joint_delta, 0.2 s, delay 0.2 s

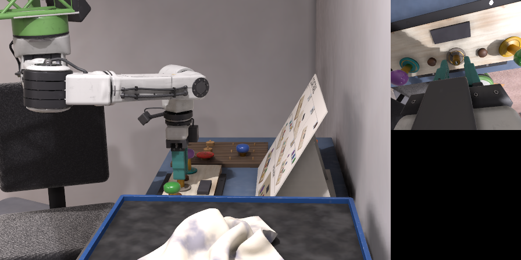R joints 113 95 -95 116 -88 84 -138, 548 -310 64, 0 0 -100, -62 -78 0, 36. Torso joints 354. Base. Camera -185 -1632 572, 49 83 -26, 86 -51 -3

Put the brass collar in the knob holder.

R498478478498470490503500 T502 B500500500
